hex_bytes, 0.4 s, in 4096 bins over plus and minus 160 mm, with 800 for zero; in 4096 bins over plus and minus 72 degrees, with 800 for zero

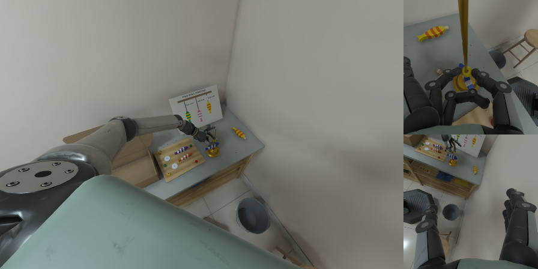R 569 338 75, -34 65 68, 66 -35 66, 126, tips 0 -75 145, 23 74 147, 0 74 147, -23 74 147. L 78 742 525, 76 65 -1, -1 1 -100, 17, tips 0 10 143, 23 -103 128, 0 -25 147, -23 22 97. Base. Head 23 52. Camera 887, 0 78 62, 100 0 0

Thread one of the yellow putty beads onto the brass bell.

7FC8058038008008000008008008008008008008008008008008008007148048D4800800800FBF800800800800800800800800800800800800800800800800800
